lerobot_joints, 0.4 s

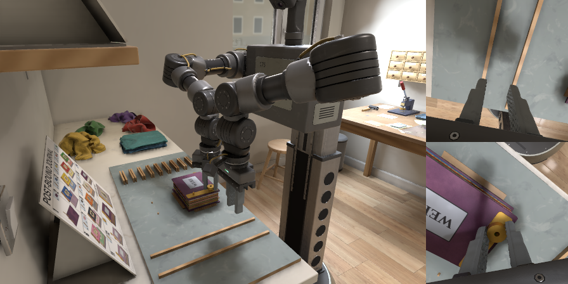R joints 93 -11 -108 91 -72 2 144, 425 65 898, 0 0 -100, -75 66 0, 24. L joints 104 38 -115 119 -71 2 -11, 456 265 952, 0 0 -100, 0 -100 0, 29. Torso joints 762. Base. Camera 789 785 1371, -43 -83 -36, -88 47 -1
{"right_j1.pos": 92.8, "right_j2.pos": -11.1, "right_j3.pos": -107.8, "right_j4.pos": 91.5, "right_j5.pos": -71.7, "right_j6.pos": 2.2, "right_j7.pos": 143.9, "right_grip.pos": 22, "left_j1.pos": 104.5, "left_j2.pos": 38.3, "left_j3.pos": -115.0, "left_j4.pos": 119.3, "left_j5.pos": -70.7, "left_j6.pos": 2.4, "left_j7.pos": -11.1, "left_grip.pos": 26, "t1.pos": 761.8, "forward.pos": 0.0, "left.pos": 0.0, "turn_left.pos": 0.0}

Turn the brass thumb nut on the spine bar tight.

{"right_j1.pos": 92.1, "right_j2.pos": -11.0, "right_j3.pos": -107.2, "right_j4.pos": 91.2, "right_j5.pos": -72.4, "right_j6.pos": 1.6, "right_j7.pos": 157.8, "right_grip.pos": 0, "left_j1.pos": 104.3, "left_j2.pos": 38.3, "left_j3.pos": -115.1, "left_j4.pos": 119.3, "left_j5.pos": -70.6, "left_j6.pos": 2.1, "left_j7.pos": -11.1, "left_grip.pos": 26, "t1.pos": 763.8, "forward.pos": -0.1, "left.pos": -0.1, "turn_left.pos": 0.0}
